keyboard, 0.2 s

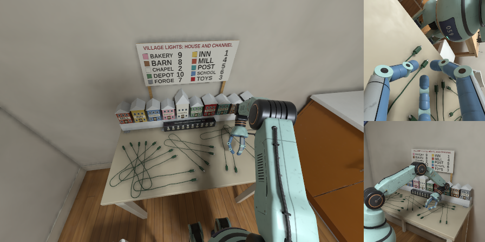R 316 621 360, -17 60 -78, -87 -46 -16, 24, tips 0 -20 146, 17 10 147, -17 10 147. Base. Camera 1503, 0 71 70, 100 0 0

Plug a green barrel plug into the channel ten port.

> d1 f11 s2 k1
